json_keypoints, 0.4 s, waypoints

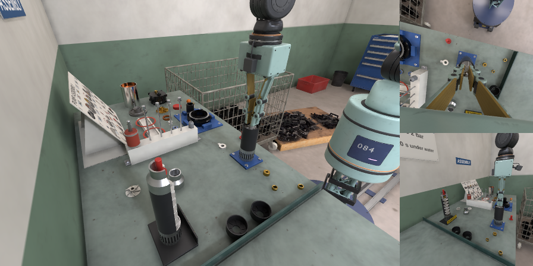R 552 -389 187, 0 0 -100, 25 97 0, 13. Base. Camera 1116 -163 508, -64 -53 -55, -63 78 -1
{"arm": {"points": [551.8, -389.4, 307.2, 547.8, -404.8, 187.1, 556.0, -373.0, 187.2]}, "base": [0.0, 0.0, 0.000]}

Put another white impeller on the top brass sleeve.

{"arm": {"points": [552.0, -389.5, 294.3, 548.1, -405.0, 174.2, 556.3, -373.2, 174.4]}, "base": [-0.1, 0.1, 0.000]}
